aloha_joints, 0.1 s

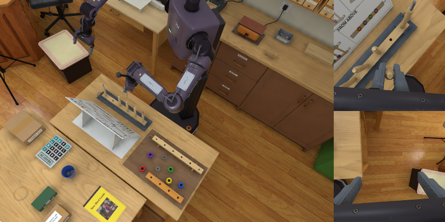R joints 97 45 -108 81 -62 -7 -92, 634 -284 1112, 34 -3 -94, 57 -79 23, 110. L joints 59 36 -77 109 -73 -41 -51, 463 64 1035, 34 -13 -93, -36 -93 0, 15. Torso joints 921. Base. Camera 641 887 2326, -25 -40 -88, -92 38 9
[1.026, 0.628, -1.346, 1.896, -1.282, -0.715, -0.890, 0.13, 1.687, 0.781, -1.888, 1.412, -1.088, -0.118, -1.600, 1.00, 0.921, 0.000, 0.000, 0.000]

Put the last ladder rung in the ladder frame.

[1.049, 0.524, -1.357, 1.729, -1.212, -0.687, -1.032, 0.00, 1.687, 0.780, -1.888, 1.413, -1.089, -0.118, -1.599, 1.00, 0.921, 0.000, 0.000, 0.000]
